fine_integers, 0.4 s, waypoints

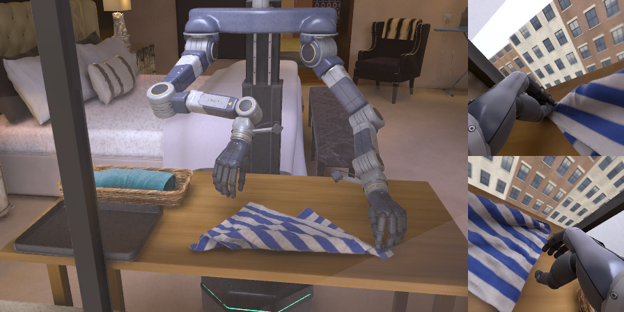R 572 -12 91, 11 0 -99, 95 -31 10, 41, tips 15 19 124, 21 74 125, 4 75 125, -12 74 121, -28 77 109. L 705 365 27, 46 0 -89, -86 -27 -44, 0, tips 14 -40 124, 24 -48 125, 4 -50 126, -13 -47 121, -28 -49 109. Base. Camera 1648 150 617, -92 -14 -36, -15 99 -1
57190,-1248,9059,24833,18113,1348,4056,1500,1891,12398,2105,7428,12527,434,7466,12533,-1227,7443,12149,-2790,7707,10913,70470,36513,2688,-22333,16972,-5387,0,1428,-4024,12442,2372,-4834,12509,418,-5011,12582,-1293,-4693,12149,-2758,-4912,10917,0,0,0

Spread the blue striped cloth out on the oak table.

52107,2295,6625,26583,16400,270,4098,1500,1870,12399,2094,7473,12592,378,7518,12467,-1224,7447,12146,-2781,7713,10910,70476,36526,2663,-22328,16969,-5392,0,1827,-6937,11011,1885,-3331,11737,456,-4083,12095,-1294,-4688,12150,-2706,-4940,10908,0,0,0
